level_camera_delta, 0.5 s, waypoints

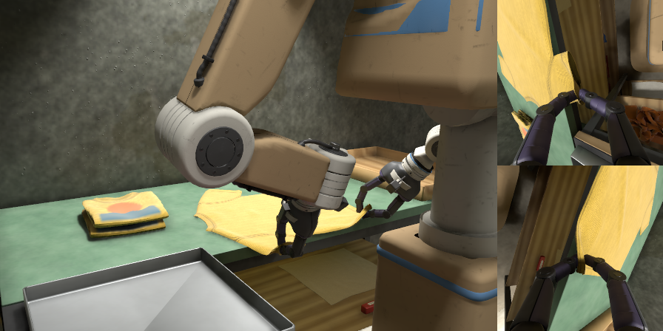R 276 351 990, -52 76 38, -62 -65 45, 0, tips 0 -4 147, 0 11 147. L 71 355 799, -18 82 54, 30 57 -77, 0, tips 0 4 146, 0 -6 147. Base. Camera 1175, 0 24 97, 100 -1 0

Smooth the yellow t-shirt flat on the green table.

R500500499499500499500t500530480i500457470 L503500499497498499500t500471481i500540470
